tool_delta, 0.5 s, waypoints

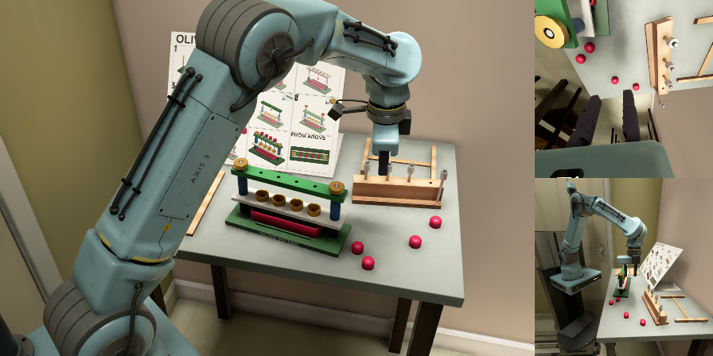R 201 559 769, 5 100 -1, 18 0 98, 33. Base. Camera 736, -2 62 79, 100 3 0

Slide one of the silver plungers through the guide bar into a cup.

R452533522494496437495 B500500500
